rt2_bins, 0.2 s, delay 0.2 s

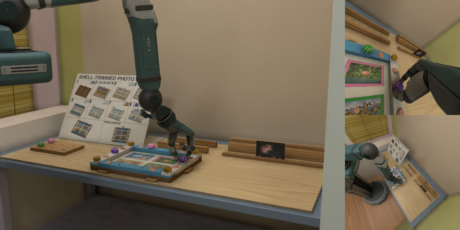R 556 -113 859, 0 -2 -100, 97 -23 0, 13, tips 15 27 124, 16 65 125, 7 44 73. Base. Camera -268 -1136 1259, 60 78 -19, 79 -61 -1

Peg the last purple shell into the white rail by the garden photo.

0 129 126 128 128 128 128 255 128 129 128 128 126 128 128 128 127 128 128 128
